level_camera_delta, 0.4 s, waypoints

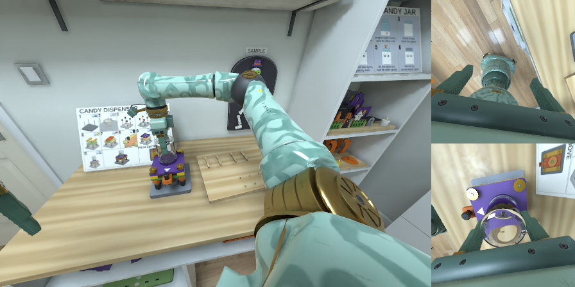R -194 297 467, 0 100 0, -24 0 97, 68. L -279 193 54, 0 100 0, 51 0 86, 110. Base. Head -60 32. Camera 478, 0 53 85, 100 0 0

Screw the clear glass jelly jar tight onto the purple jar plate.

R502502500500599500496 L501500501 B500500500
